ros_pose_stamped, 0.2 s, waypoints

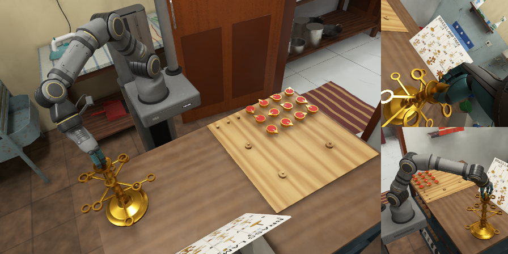R 474 -283 281, -1 0 -100, 98 21 -1, 22, tips 12 19 105, 18 53 105, 3 53 105. Base. Camera 1013 -186 830, -66 24 -71, 44 89 -12
pose: {position: {x: 0.4736, y: -0.2829, z: 0.2815}, orientation: {x: -0.630, y: -0.776, z: 0.002, w: 0.002}}
gripper: {position: 0.0216}
thumb: {thumb_x: 0.0123, thumb_y: 0.0192, thumb_z: 0.1045}
index: {index_x: 0.0183, index_y: 0.0534, index_z: 0.1055}
middle: {middle_x: 0.0031, middle_y: 0.0534, middle_z: 0.1052}
base: {forward: 0.0000, left: 0.0000, turn_left: 0.000}

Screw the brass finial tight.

pose: {position: {x: 0.4749, y: -0.2851, z: 0.2820}, orientation: {x: -0.888, y: -0.460, z: -0.002, w: -0.002}}
gripper: {position: 0.0074}
thumb: {thumb_x: 0.0141, thumb_y: 0.0325, thumb_z: 0.1014}
index: {index_x: 0.0170, index_y: 0.0437, index_z: 0.1025}
middle: {middle_x: 0.0041, middle_y: 0.0495, middle_z: 0.1032}
base: {forward: 0.0000, left: -0.0002, turn_left: 0.000}
